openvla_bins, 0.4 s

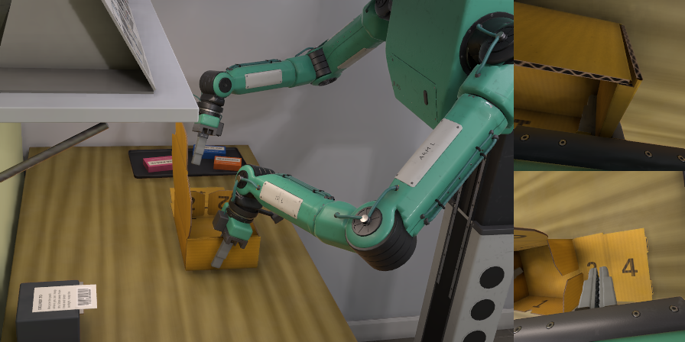R -160 -29 1796, -25 97 0, -25 -6 97, 3. L -91 201 1532, -43 85 31, 22 43 -88, 9. Base. Camera 862, 9 -90 -42

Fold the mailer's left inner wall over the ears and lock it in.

126 122 143 121 128 127 15 128 128 128 128 128 128 15 128 128 128
